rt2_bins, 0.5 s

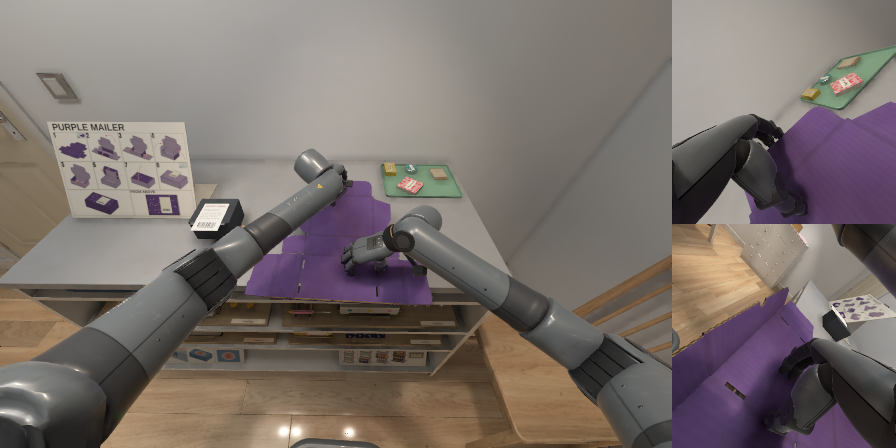R 533 -51 870, 15 0 -99, 0 100 0, 55, tips 17 11 124, 27 81 124, 6 83 124, -16 83 121. L 787 37 937, 18 -7 -98, -96 21 -19, 82, tips 16 0 124, 29 -101 124, 6 -96 125, -17 -94 121. Base. Camera 130 4 1450, 70 4 -71, 5 -100 0

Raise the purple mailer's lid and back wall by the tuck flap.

0 128 128 128 128 128 128 105 128 128 128 128 129 128 128 128 128 128 128 128 105 126 169 129 139 135 100 128 131 127 128 131 127 128 133 128 128 132 128 128 128 128
